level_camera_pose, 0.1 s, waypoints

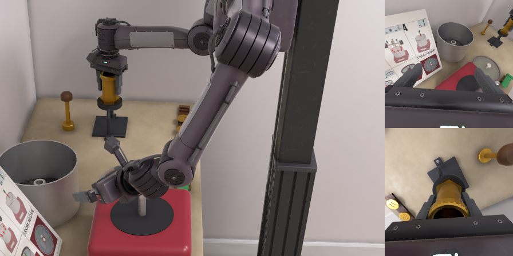R -222 992 1810, 0 100 0, -92 0 40, 55. L -167 859 1128, -57 55 61, 68 -9 72, 110. Base. Camera 1141, 3 53 85, 100 -5 0
R444748703500600500408500540055 L458715532443555561568491572110 B500500500

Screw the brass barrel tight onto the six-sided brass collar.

R444748703500600500431500572067 L459715532443555561568491572110
